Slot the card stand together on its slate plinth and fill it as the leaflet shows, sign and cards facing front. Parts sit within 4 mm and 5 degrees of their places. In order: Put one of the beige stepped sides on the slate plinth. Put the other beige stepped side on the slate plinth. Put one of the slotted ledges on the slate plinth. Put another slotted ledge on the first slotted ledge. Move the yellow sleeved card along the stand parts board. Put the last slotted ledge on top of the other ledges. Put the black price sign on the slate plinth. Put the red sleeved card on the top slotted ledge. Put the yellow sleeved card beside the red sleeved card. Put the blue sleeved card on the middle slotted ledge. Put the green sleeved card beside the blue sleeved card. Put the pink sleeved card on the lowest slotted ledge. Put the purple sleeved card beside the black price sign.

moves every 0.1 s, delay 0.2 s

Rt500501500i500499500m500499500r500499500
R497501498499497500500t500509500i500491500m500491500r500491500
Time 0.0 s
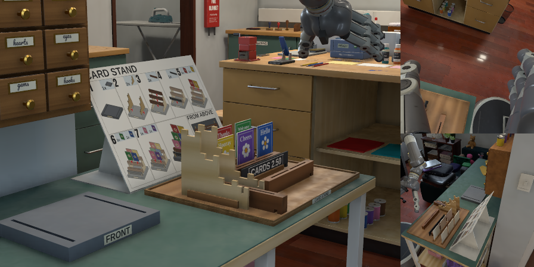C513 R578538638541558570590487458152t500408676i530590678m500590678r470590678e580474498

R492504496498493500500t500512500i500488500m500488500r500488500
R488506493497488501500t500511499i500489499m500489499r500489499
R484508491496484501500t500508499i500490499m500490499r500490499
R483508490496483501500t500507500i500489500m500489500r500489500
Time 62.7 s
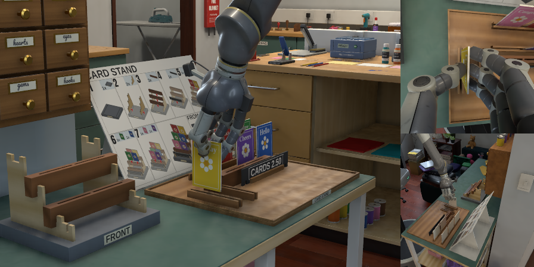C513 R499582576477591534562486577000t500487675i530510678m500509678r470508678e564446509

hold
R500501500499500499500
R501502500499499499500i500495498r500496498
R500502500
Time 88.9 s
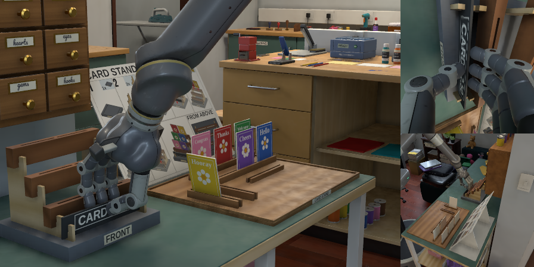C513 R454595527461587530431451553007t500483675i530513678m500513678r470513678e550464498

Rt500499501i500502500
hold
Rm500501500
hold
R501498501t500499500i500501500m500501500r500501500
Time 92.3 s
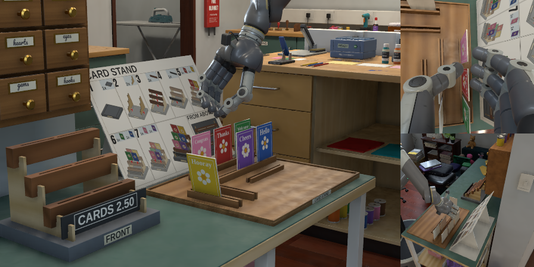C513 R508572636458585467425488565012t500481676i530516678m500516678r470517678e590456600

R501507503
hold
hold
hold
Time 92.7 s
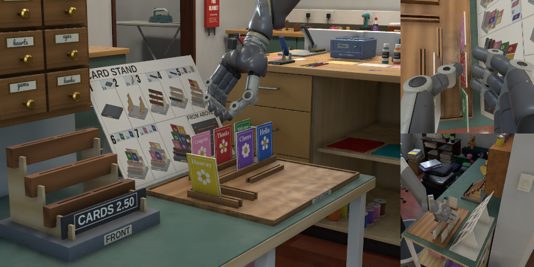C513 R510575640458584464425490565012t500481676i530516678m500516678r470517678e590460603

hold
R499509500
R498518501
R499524501
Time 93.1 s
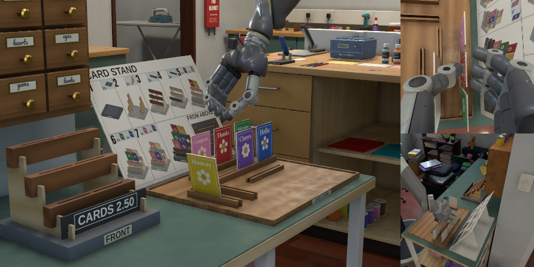C513 R510577640458584465425490565012t500481676i530516678m500516678r470517678e589460604

R500525500
R501522499
R501517499
R501509500
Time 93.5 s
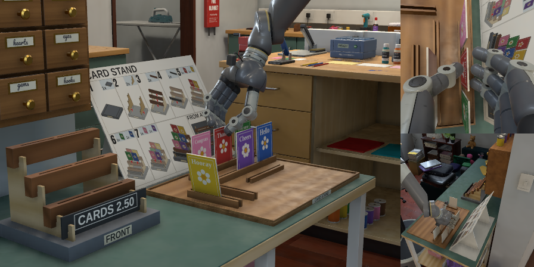C513 R510587640458584464425490565012t500481676i530516678m500516678r470517678e588466608

hold
R500500500
Rt500504500i500496500m500497500r500496500
Rt500505500i500495500m500496500r500495500
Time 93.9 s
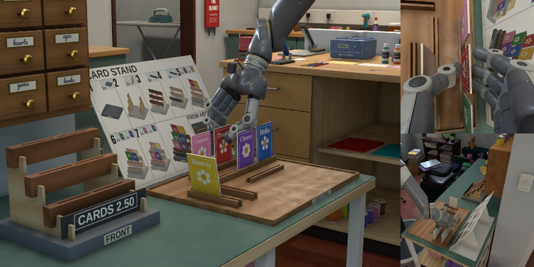C513 R510590640458584464425490565012t500481676i530516678m500516678r470517678e588467608

Rt500505500m500496500r500495500
Rt500505500i500495500m500496500r500495500
Rt500505500i500495500m500496500r500495500
Rt500501500i500498500m500496500r500495500
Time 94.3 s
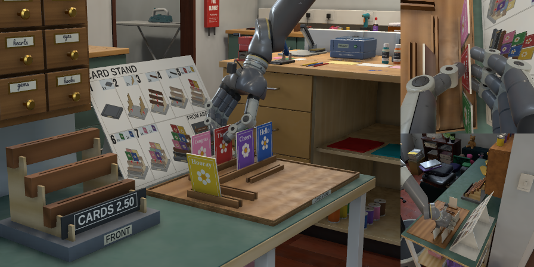C513 R510590640458584465425490565003t500486676i530512678m500512678r470511678e588467608

Rm500499500r500499499
Rt500505498i500498499r500498499
Rt500509496i500496498m500498499r500497498
Rt500511495i500495498m500496498r500495498
R500499500
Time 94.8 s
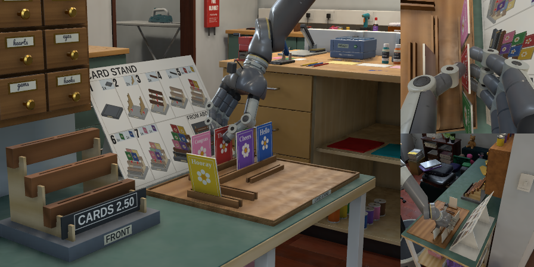C513 R510590640458584465425490565000t500488676i530510678m500510678r470510678e588467608

R500494500i500494498r500494498
R500489500
R500488500
R499489500
R499494500
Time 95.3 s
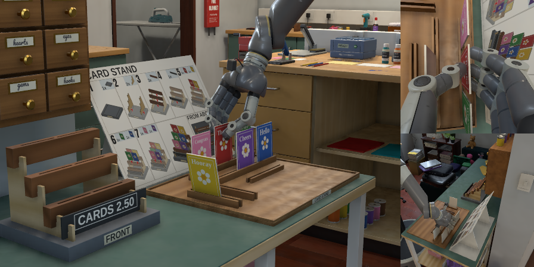C513 R510587640458584465425490565000t500488676i530510678m500510678r470509678e588465607

R500498500
hold
hold
R503487495
R504476488
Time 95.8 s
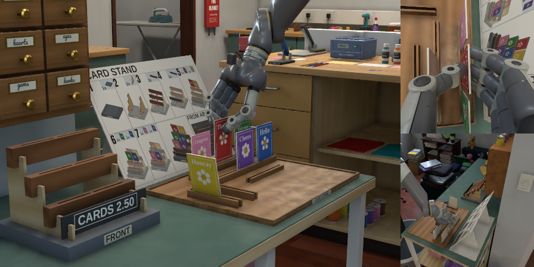C513 R510585640458584465425490565000t500488676i530510678m500510678r470509678e588464606

R498475475500500501500
R488481463500500501500
R480485458
R476487457
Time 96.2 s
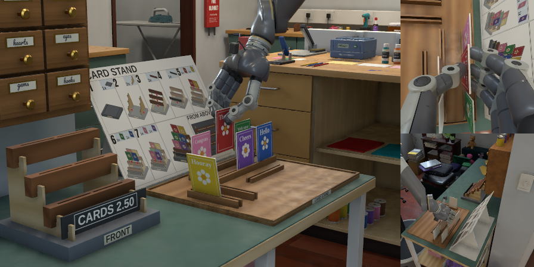C513 R509576632457583465425489565000t500488676i530510678m500510678r470509678e590455599

R473489458501500501500
R471489459
R471488458
R471488458500500501500
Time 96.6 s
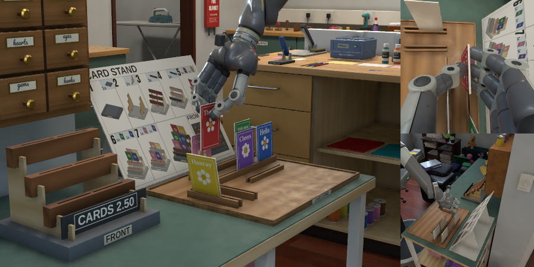C513 R498570614456583466425488565000t500488676i530510678m500510678r470509678e587448589

R471488459
R471488460501500501500
R471488460
R471488461501500501500
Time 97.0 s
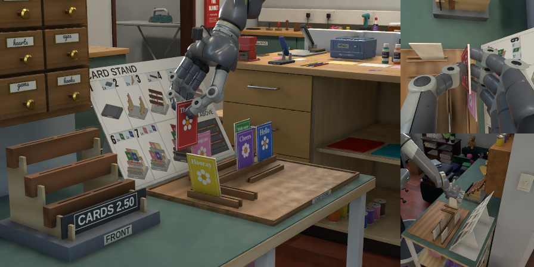C513 R485565595456583466426487565000t500488676i530510678m500510678r470509678e582445580

R469487463501500502500
R468487463
R468487464
R467486465500500501500
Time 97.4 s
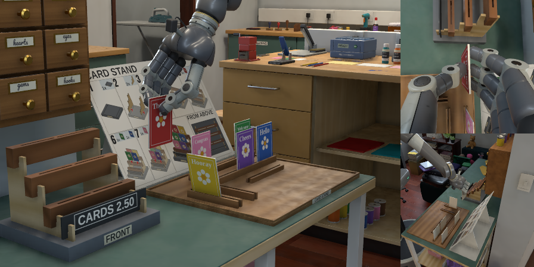C513 R472560578454583467426485565000t500488676i530510678m500510678r470509678e576443572

R466486466501500502500
R466487466
R465487466
R464486467501501501500
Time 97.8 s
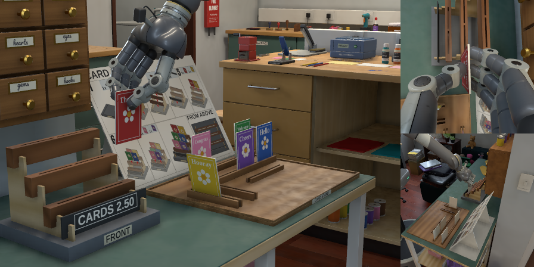C513 R457554562454583468426483565000t500488676i530510678m500510678r470509678e569444565

R463487468501501502500
R462487470
R460489473
R460493477501500502500
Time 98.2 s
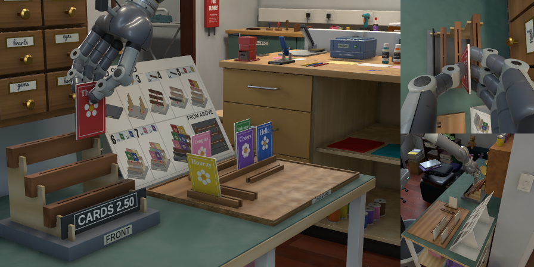C513 R441548548452582469426482565000t500488676i530510678m500510678r470509678e560448557

R467501484
R477507493
R488506499500501501500
hold
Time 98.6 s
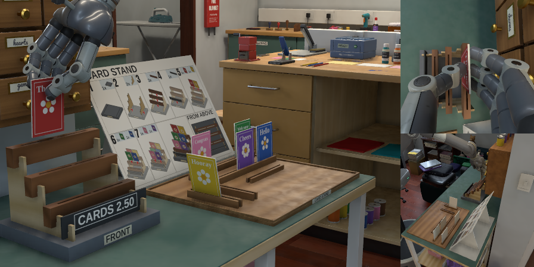C513 R425547539452582469426481565000t500488676i530510678m500510678r470509678e550456553

hold
hold
hold
R500502500
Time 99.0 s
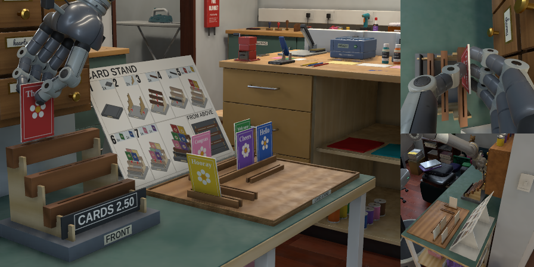C513 R423547539451582470427480565000t500488676i530510678m500510678r470509678e549457553

R500503500
R500504501
R500503501
R500503500
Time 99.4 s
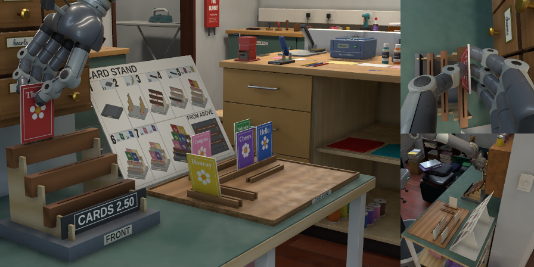C513 R423548539451582470427480565000t500488676i530510678m500510678r470509678e549457553

R500504500
R500505501500501500500
R499505501500502501500
R499506501501503502500
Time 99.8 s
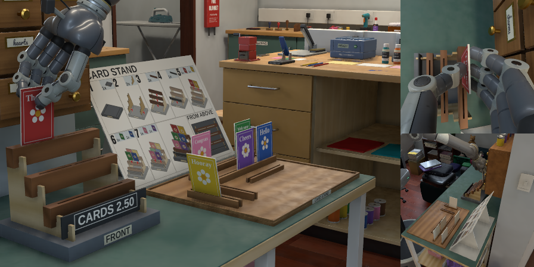C513 R423550539451582470427480565000t500488676i530510678m500510678r470509678e548457553

R499507501501503502500
R499506501501503501500
R499505501
R499504500501502501500
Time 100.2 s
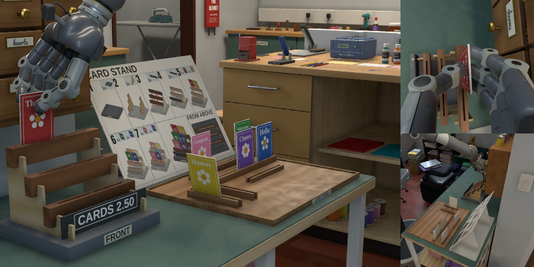C513 R422553540448581473430478568000t500488676i530510678m500510678r470509678e548457552

hold
hold
R500500501
hold
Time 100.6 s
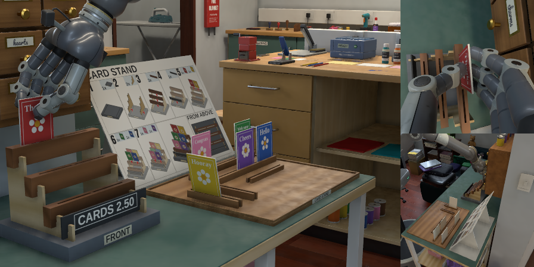C513 R422554540447581475432477570000t500488676i530510678m500510678r470509678e548457552

hold
R501500499501502502500t500507498i500496498r500496498
R501500499502503503500t500502499i500498499m500499499r500498499
R501500499502502502500t500499500i500501500m500501500r500501500
Rt500498500i500502500m500502500r500502500
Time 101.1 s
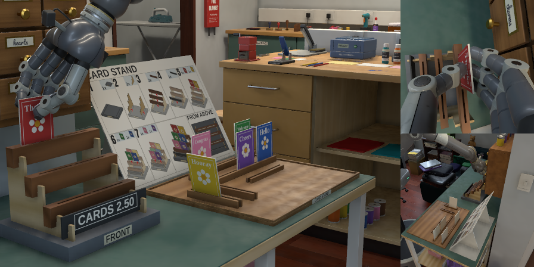C513 R422554540444580477434474571000t500488676i530510678m500510678r470510678e549456551

Rt500497500i500503500m500503500r500503500
Rt500496500i500504500m500504500r500504500
Rm500503500r500503500
Rr500503500
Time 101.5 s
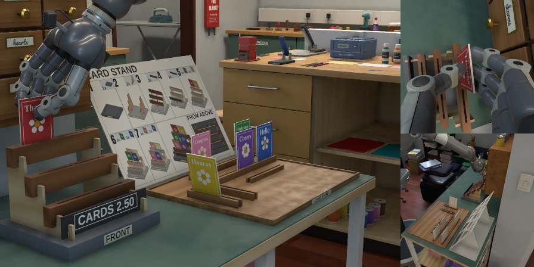C513 R422554540444580478435473571006t500485676i530513678m500513678r470513679e549456550

hold
hold
hold
R499486501
R499471501t500499500i500501499m500501500
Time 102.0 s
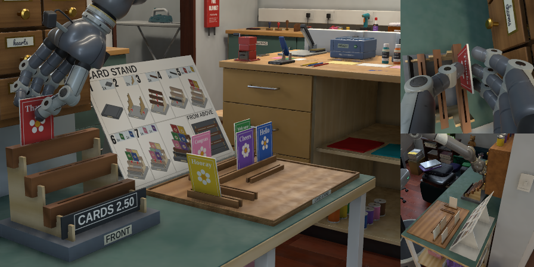C513 R422554540444580478435473571009t500483676i530515679m500515678r470516679e549456550

R505463503500504500500
R513465505500509499500t500499500i500501500m500501500
R522483508501513498500
R528503511501516498500
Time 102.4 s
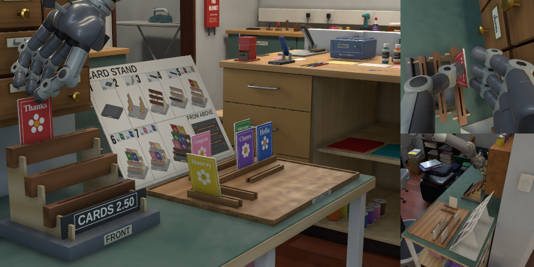C513 R423542541443580481438473574011t500482676i530516678m500516678r470516679e555449546

R531515512501517497500
R532518512501518497500
R531518511501518497500
R531519511501518497500
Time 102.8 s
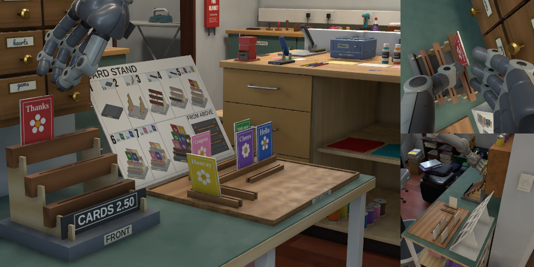C513 R435543546443582495456474586011t500482676i530516678m500516678r470516679e564442537

R531519512501518497500
R531518512501518497500
R531518512501518497500
R531519512501518497500
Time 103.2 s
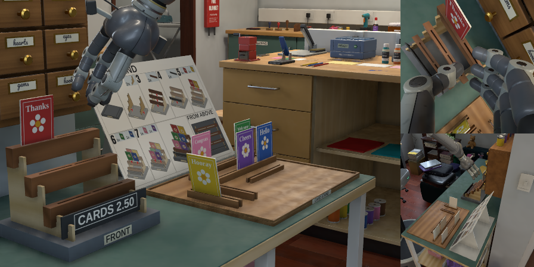C513 R449551551446584511480475595011t500482676i530516678m500516678r470516679e568440526

R530519512501518497500
R530518512502518497500
R530518512502519496500
R530518512501519496500
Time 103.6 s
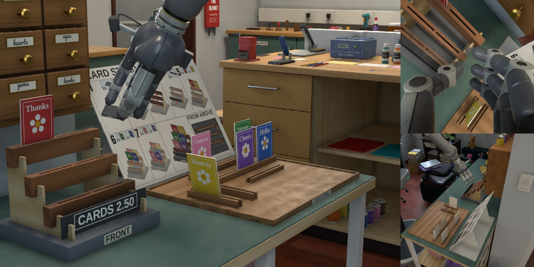C513 R463559557454585524506475597011t500482676i530516678m500516678r470516679e570441514

R529518513501518497500
R529518513502518497500
R529518513502518497500
R529518512501518497500
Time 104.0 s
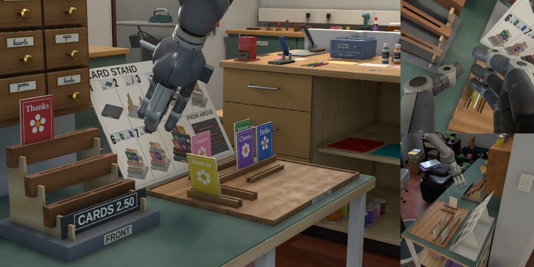C513 R476567563466587536531474591011t500482676i530516678m500516678r470516679e568446501

R529518513501518497500
R527516513501517497500
R522513509501513498500
R516510507500509498500
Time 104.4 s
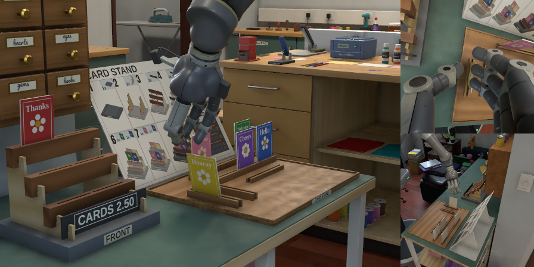C513 R489575569481587545553471579011t500482676i530516678m500516678r470516679e565453493

R509505504500505499500
hold
hold
hold
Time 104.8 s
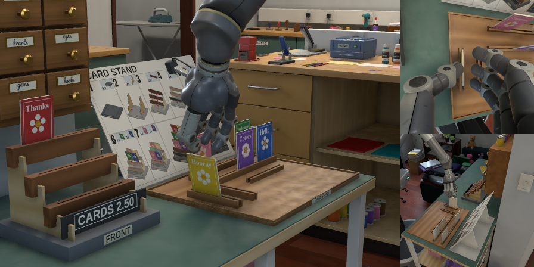C513 R495578571488588547562470573011t500482676i530516678m500516678r470516679e564455491

R500509501
R501518501500501499500
R501520502
R502518503
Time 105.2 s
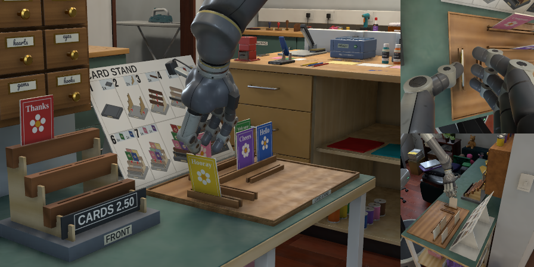C513 R496581571488588547562469572011t500482676i530516678m500516678r470516679e561458490

R505513505
R505509506
R503505504
hold
